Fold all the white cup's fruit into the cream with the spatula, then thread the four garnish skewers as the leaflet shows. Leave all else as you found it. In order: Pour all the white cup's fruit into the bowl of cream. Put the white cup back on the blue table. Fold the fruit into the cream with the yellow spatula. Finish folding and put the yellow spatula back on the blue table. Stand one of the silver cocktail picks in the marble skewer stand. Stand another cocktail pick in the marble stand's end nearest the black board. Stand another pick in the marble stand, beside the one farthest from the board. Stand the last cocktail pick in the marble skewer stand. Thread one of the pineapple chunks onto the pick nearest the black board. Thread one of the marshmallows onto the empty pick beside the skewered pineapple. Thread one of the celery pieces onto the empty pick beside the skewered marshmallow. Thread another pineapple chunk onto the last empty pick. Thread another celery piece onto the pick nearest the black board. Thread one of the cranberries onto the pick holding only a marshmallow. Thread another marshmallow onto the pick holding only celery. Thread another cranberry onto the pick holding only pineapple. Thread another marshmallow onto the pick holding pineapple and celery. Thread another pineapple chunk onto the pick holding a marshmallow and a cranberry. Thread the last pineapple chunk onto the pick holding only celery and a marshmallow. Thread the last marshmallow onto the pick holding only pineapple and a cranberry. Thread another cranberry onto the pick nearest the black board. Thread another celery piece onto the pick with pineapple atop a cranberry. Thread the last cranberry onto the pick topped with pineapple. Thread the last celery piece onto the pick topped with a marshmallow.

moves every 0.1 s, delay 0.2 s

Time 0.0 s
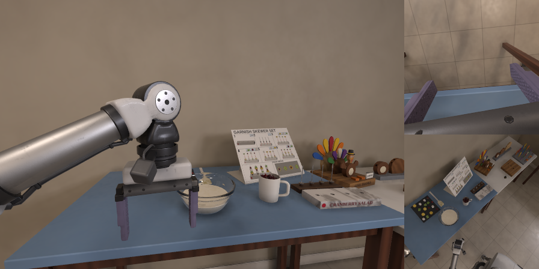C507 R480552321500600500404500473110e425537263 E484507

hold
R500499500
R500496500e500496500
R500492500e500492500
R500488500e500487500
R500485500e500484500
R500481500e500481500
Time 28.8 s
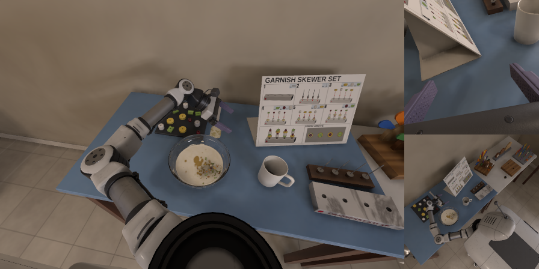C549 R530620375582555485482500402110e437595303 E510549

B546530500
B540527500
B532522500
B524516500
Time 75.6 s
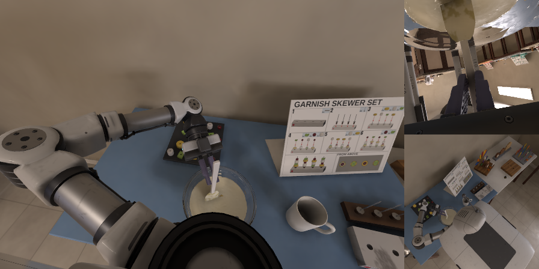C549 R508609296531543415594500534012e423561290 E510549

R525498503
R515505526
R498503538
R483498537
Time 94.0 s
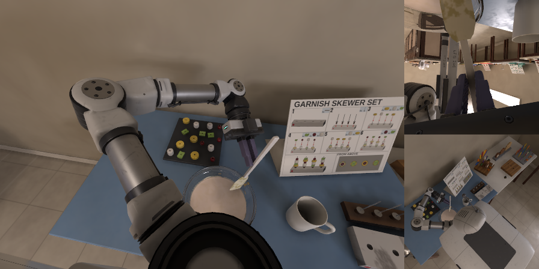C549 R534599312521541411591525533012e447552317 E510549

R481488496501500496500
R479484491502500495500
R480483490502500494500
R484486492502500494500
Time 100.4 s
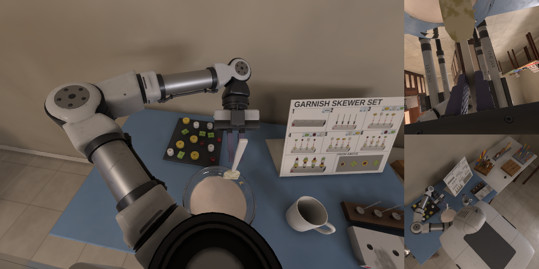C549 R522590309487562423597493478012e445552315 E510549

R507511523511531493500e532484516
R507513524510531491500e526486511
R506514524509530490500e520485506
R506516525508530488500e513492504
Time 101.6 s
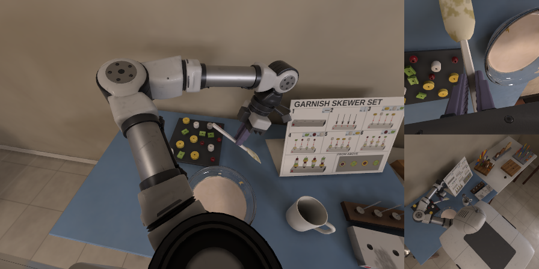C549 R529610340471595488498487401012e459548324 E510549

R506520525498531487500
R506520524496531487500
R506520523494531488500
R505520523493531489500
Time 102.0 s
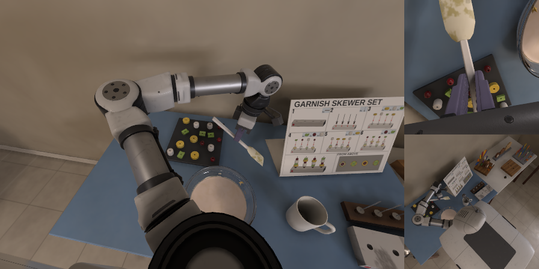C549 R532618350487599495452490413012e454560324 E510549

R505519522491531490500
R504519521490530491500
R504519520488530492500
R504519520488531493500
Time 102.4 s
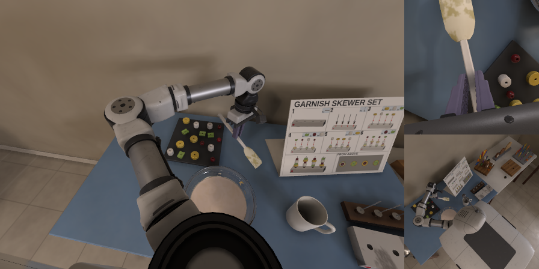C549 R534626360498599486417491444012e455571326 E510549

R503519519487531493500
R502518519487530494500e528504513
R502517518488528495500e531499513
R502517515491524495500e528500511
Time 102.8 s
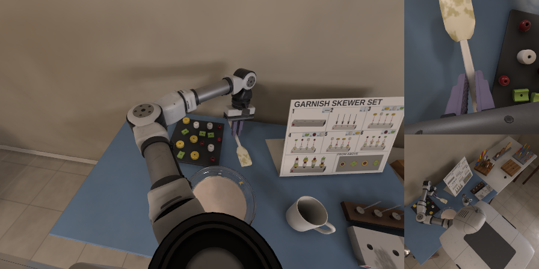C549 R535634368498594467401494488012e465577331 E510549

R501520511493518496500e523500508
R500522508496511498500
R500522504498506499500
R500520502
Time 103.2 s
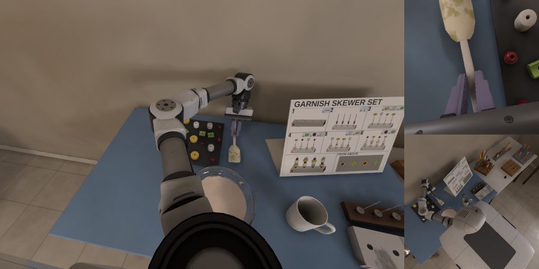C549 R536643374493591458401499515012e476578335 E510549

R500515501
R500508500
hold
hold
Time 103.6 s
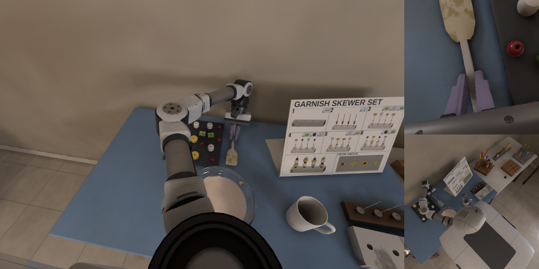C549 R536649374492590458402500517012e477581336 E510549

E494500
E475499
E446496
E413493
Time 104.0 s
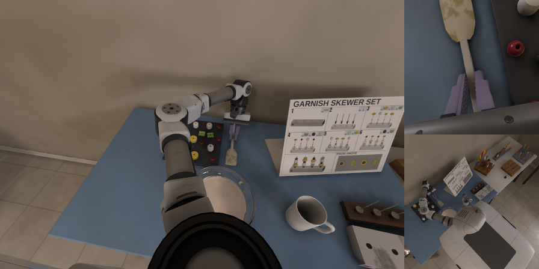C549 R532649375494590458401500515012e474581335 E509549

E383491
E360489
E345488
E341487
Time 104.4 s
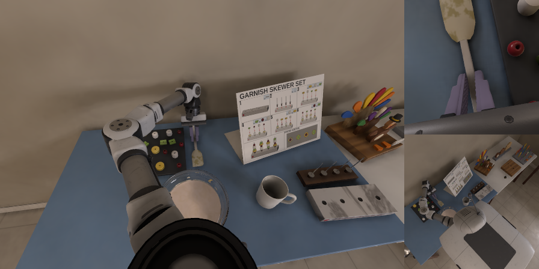C547 R457650372515590460407500464012e426582308 E479547

E346488
E362489
E386491
E418494
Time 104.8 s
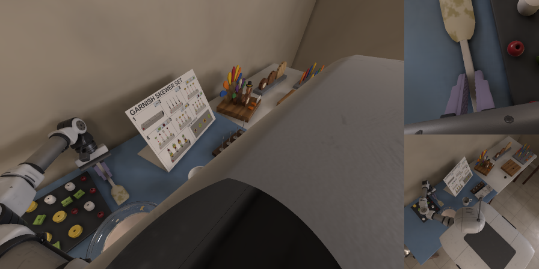C544 R381651317536590477447500415012e395583248 E442544

E452496
hold
hold
hold
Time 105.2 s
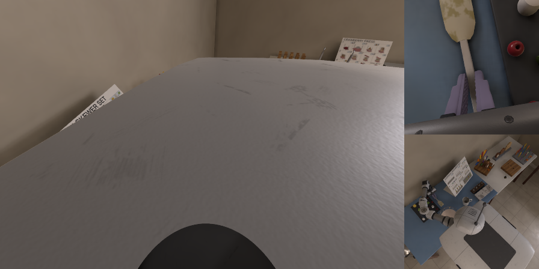C543 R365651289540590486467500406012e393583225 E430543

hold
hold
hold
R500500500
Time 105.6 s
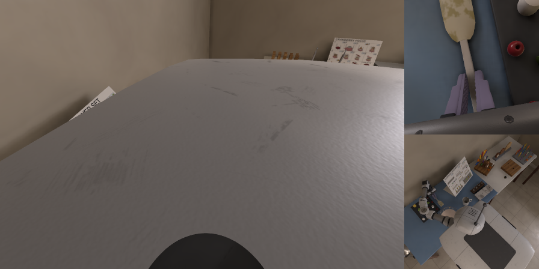C543 R364651288540590486467500405012e393583224 E429543

hold
hold
hold
R500500500500500500523
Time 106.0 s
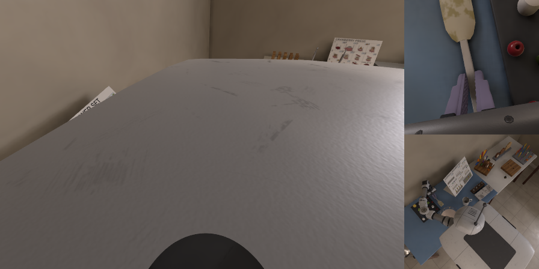C543 R364651288540590486467500405012e393583224 E429543

hold
hold
hold
hold
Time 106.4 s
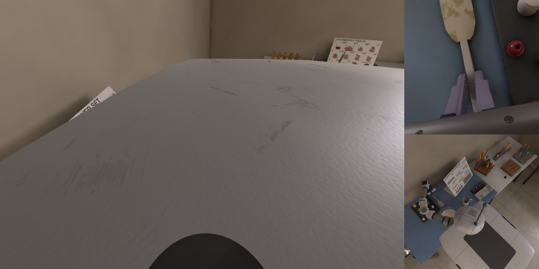C543 R364651288540590486467500405033e394583224 E429543

hold
hold
R500495500
R501489500
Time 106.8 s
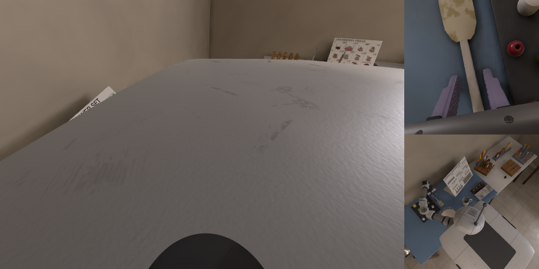C543 R364651288540590486467500405035e394583224 E429543

R503476500500499500500
R507464501500498501490
R519457504500494502500
R533456508500489503500
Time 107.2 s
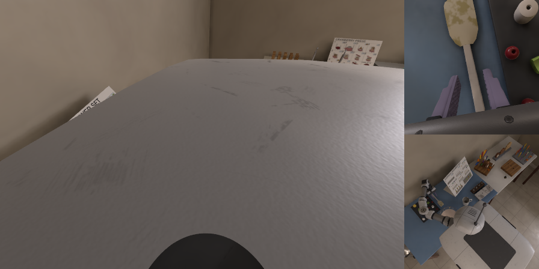C543 R366641288540591487469500405035e394579222 E429543

R544460510501486504500
R550463511501484504500
R553466513500483504500
R553468517500482504500
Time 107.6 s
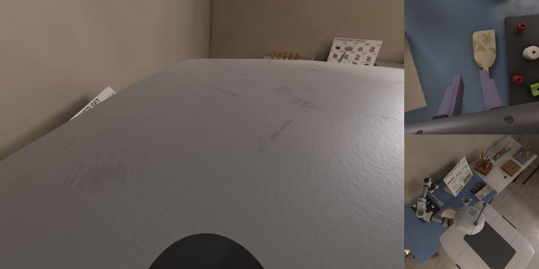C543 R383624292536593494487499401025e396569211 E429543

R553473524500481504500e505474497
R552478531500481504500
R549484538499481505500
R546490544498481505500
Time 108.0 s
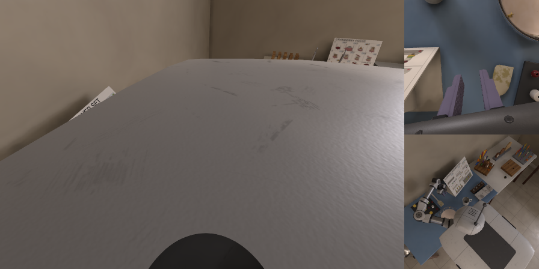C543 R405612302529596502514498401025e398558210 E429543

R542498550498481504500
R538503553498482503500
R536505555498483504500
R535506556498483504500e502498564
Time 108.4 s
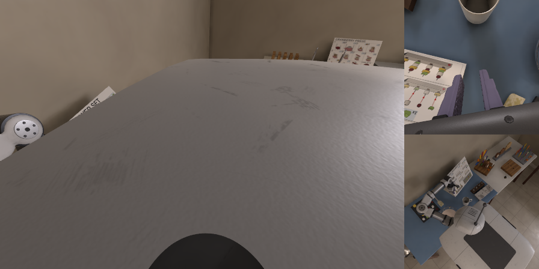C543 R423610321522597505540496409025e397549228 E429543

R535507556498483504500e505503564
R534508555498483504500
R534507555498483505500e516504565
R535506555498483505500e520509565
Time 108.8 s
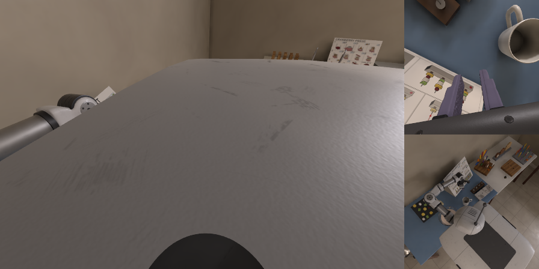C543 R438613344515599505562495421025e400548255 E429543

R535507555498483504500
R534507555497483504500
R535507555498483504500
R534507554498483505500
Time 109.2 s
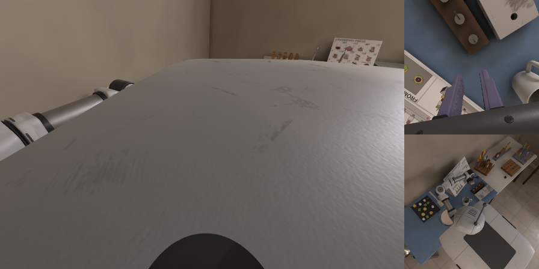C543 R452616367507600503579496439025e411550283 E429543

R530506548498485504500
R526505541499487503500
R518504529499491503500
R511503518500495502500
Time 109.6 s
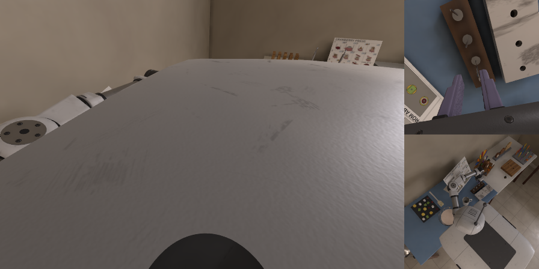C543 R465618387502600500591498459025e428553304 E429543

R505502509500497501500
hold
hold
hold
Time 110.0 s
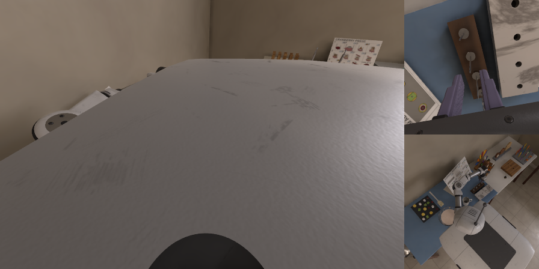C543 R468619392500600499593500464025e434555308 E429543

R501504502
R502509503501501500500
R502516502
R501520501
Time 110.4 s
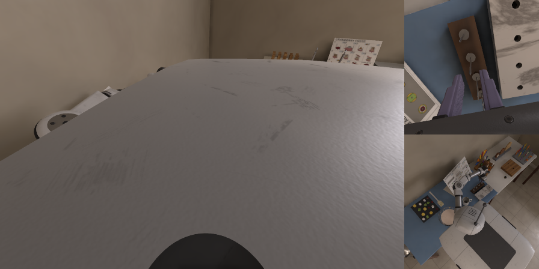C543 R469621393500600500593500463025e435556309 E429543

R500523501
R500522501
R500517500
R500512500
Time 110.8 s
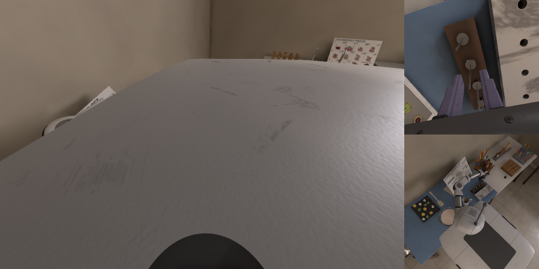C543 R469630393500600500593500463025e434560310 E429543

R499507500
hold
R500500500
R500499500500500500475
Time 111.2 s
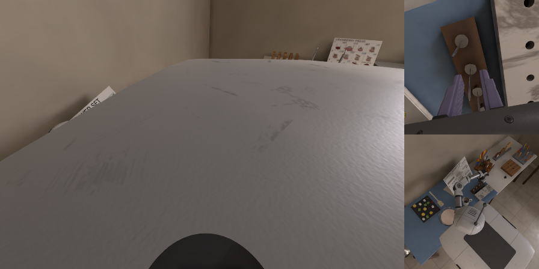C543 R469633393500600500593500463025e434562310 E429543

hold
R500500500
hold
hold
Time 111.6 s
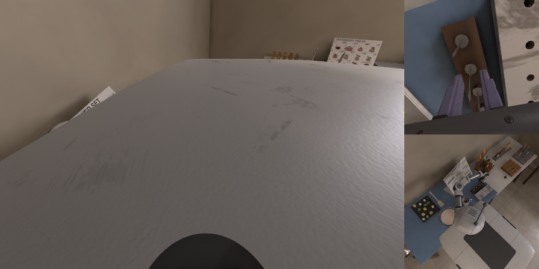C543 R469633393500600500593500463011e434562310 E429543

hold
hold
hold
hold
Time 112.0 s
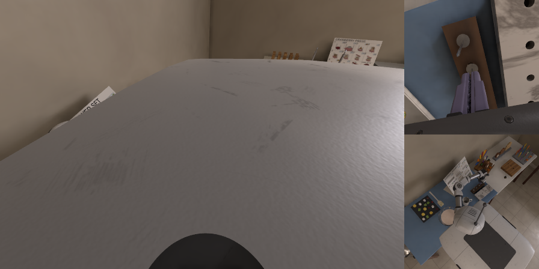C543 R469633393500600500593500463002e434562310 E429543

R500494500
R500488500
R502479500
R505474501
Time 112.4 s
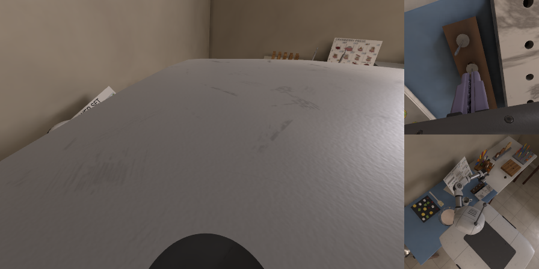C543 R469631393500600500593500463002e434560310 E429543

R516478503
R528487505
R541495508
R548499510500499500500
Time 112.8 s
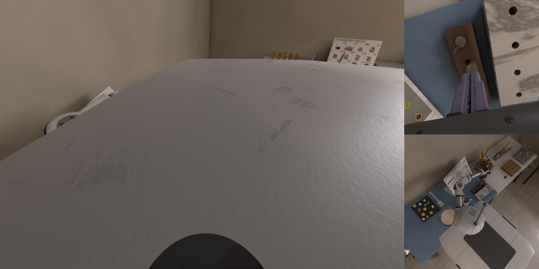C543 R475622394500600500593500463002e438557312 E429543

R547501510
R540500508
R528500506
R517500504
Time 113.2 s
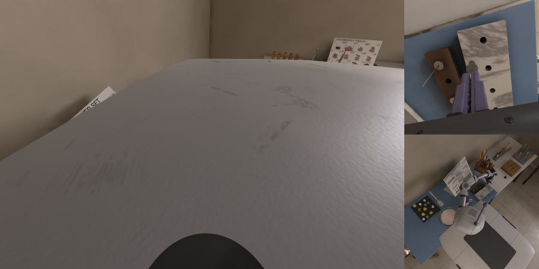C543 R496622398500600500593500464002e452558318 E429543

R508500502
hold
hold
hold
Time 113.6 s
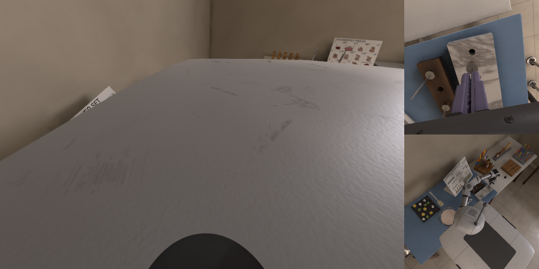C543 R499622399500600500593500464002e455559320 E429543

R503502504
R506505509
R506509509
R504511507
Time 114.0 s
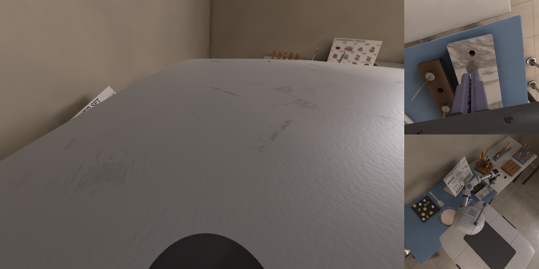C543 R500623401500600500593500464002e458560321 E429543

R502507504
hold
R501500500
hold
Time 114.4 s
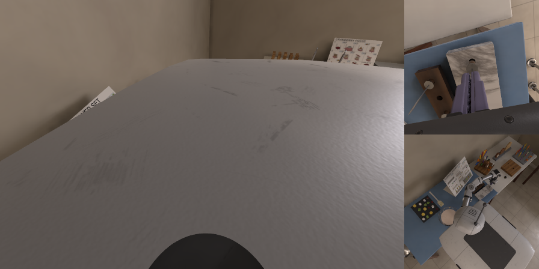C543 R501626403500600500593500464002e461562322 E429543

hold
hold
R500501500
R500504500
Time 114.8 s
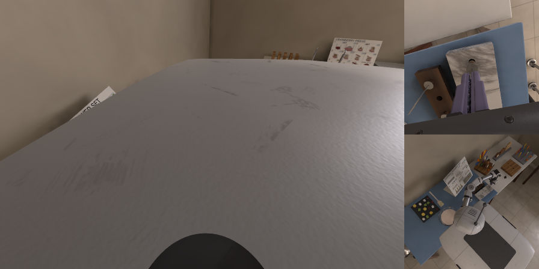C543 R501626403500600500593500464002e461562322 E429543

R499506500499500500500
R499506500
R500506500
R500506499
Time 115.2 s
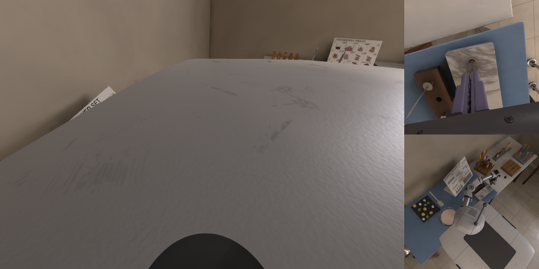C543 R501628403500600499593500464002e461563322 E429543

R500506500
R500506500
R500506500
R500506500
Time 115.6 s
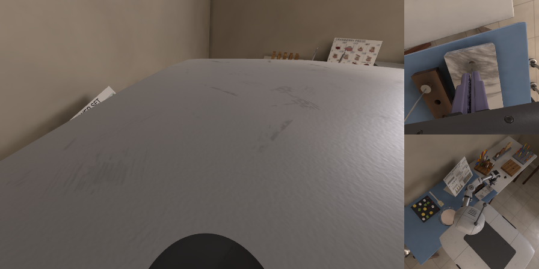C543 R501630403500600499593500464002e461565322 E429543

R500505500
R500500500
hold
hold
